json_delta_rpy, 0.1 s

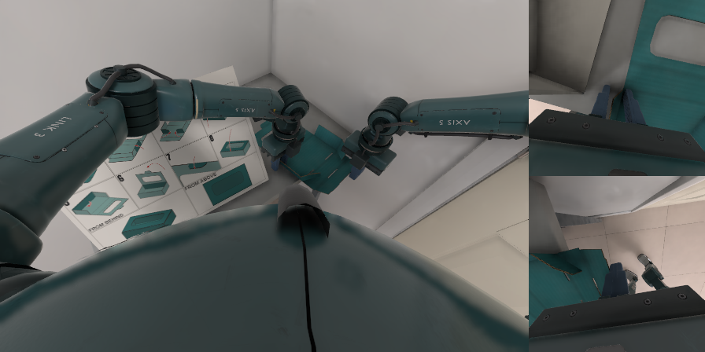R 469 -201 817, -1 -1 -100, -64 -76 1, 0. L 483 12 814, -2 6 -100, 75 -66 -5, 25. Base. Head 7 57. Camera 97 8 1335, 54 7 -84, 12 -99 0

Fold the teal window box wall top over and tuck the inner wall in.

{"right": {"position": {"x": 4.5, "y": 5.7, "z": 4.5}}, "left": {"grip": 0.24}}
